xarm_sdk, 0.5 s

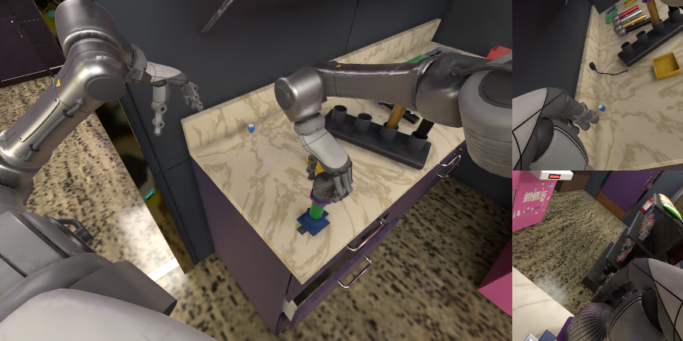R 543 109 176, 0 0 -100, -28 -96 0, 58, tips 13 14 134, 25 88 136, 7 88 136, -11 88 131. L 443 452 298, 0 0 -100, -100 0 0, 104, tips 9 10 133, 25 -112 135, 6 -113 135, -11 -113 131. Base. Camera 123 47 640, 58 36 -73, 52 -85 0
right.set_servo_cartesian([542.5, 108.5, 176.0, 179.9, 0.0, -16.2])
right.set_gripper_position(474)
right.move_thumb(12.5, 13.6, 134.1)
right.move_index(24.6, 87.7, 135.8)
right.move_middle(6.7, 87.6, 135.5)
right.move_ring(-11.3, 87.9, 131.4)
left.set_servo_cartesian([442.9, 452.2, 298.3, 179.9, -0.1, -90.0])
left.set_gripper_position(850)
left.move_thumb(8.8, 9.9, 133.1)
left.move_index(24.9, -112.5, 134.8)
left.move_middle(6.5, -112.5, 135.3)
left.move_ring(-11.4, -113.3, 131.3)
base.move(0.0, 0.0, 0.0)

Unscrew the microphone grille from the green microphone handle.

right.set_servo_cartesian([542.9, 108.3, 174.6, 179.8, -0.1, -76.7])
right.set_gripper_position(471)
right.move_thumb(12.4, 13.7, 134.1)
right.move_index(24.6, 87.5, 135.7)
right.move_middle(6.7, 87.8, 135.8)
right.move_ring(-11.3, 88.1, 131.4)
left.set_servo_cartesian([442.8, 451.9, 298.3, 180.0, -0.1, -90.0])
base.move(0.1, -0.1, 0.0)
